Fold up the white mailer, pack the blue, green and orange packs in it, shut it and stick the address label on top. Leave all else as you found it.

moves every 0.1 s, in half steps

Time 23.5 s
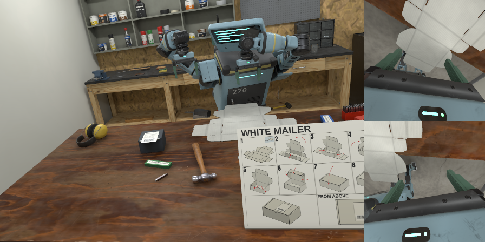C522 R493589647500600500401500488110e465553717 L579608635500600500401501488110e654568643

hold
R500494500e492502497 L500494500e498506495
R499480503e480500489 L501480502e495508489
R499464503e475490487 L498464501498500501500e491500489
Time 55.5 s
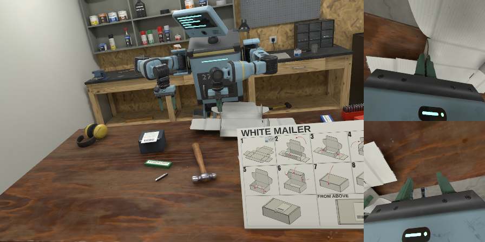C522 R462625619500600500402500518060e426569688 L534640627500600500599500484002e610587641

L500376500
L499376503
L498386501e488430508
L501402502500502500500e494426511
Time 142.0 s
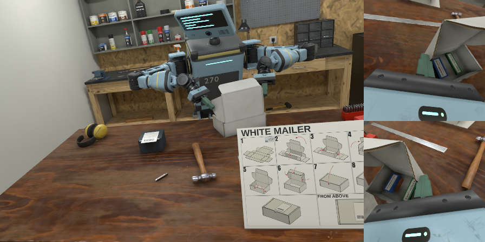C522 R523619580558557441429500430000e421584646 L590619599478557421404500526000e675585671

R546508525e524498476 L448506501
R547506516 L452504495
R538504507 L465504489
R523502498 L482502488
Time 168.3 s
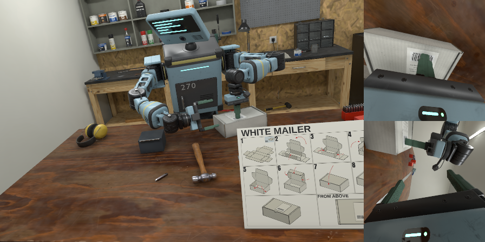C522 R523617558597501524490409541109e425600606 L551638582500600500403500477000e615582626

hold
hold
L501484497
L502462499500500500540
L502432504500500500540
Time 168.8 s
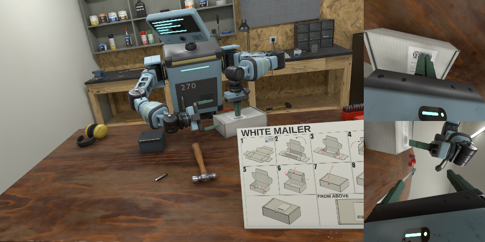C522 R523618558597501524490409541109e425600606 L551635582500600500403500477002e615580626

L505416515500500500540
L514424542500500500540
L526446567500500500540e540466535
L531460580500500500540e551472545
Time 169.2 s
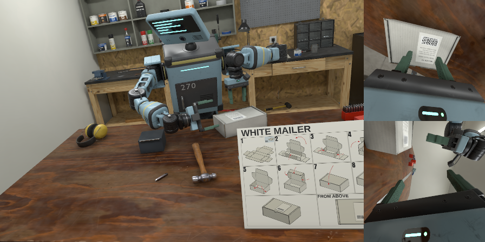C522 R523617558597500524490409541109e425600606 L555618592500600499403500477067e620573631

L533464584500500500540e549484546
L531470578502500499536e543492542
L525474566e534490537
L517482547
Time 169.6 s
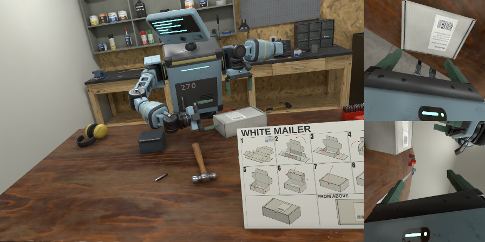C522 R523617558597501524490409541109e425600606 L561612608500600499403500477110e629570640

L511490530
hold
L502498504
hold
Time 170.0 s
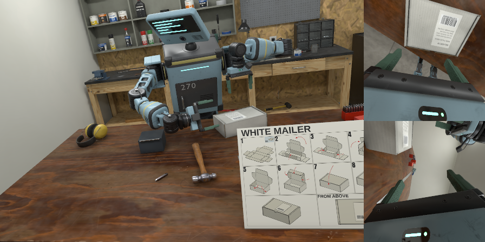C522 R523617558597501524490409541109e425600606 L562611610500600500403500477110e631570642

hold
hold
hold
hold
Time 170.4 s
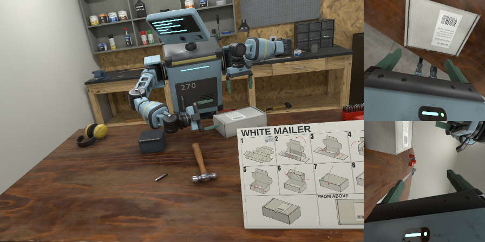C522 R523617558597501524490409541109e425600606 L562611610500600500403500477110e631570642

hold
hold
hold
hold
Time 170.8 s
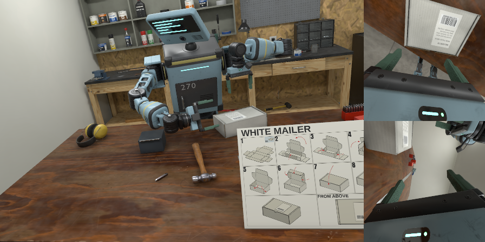C522 R523617558597501524490409541109e425600606 L562611610500600500403500477110e631570642

done
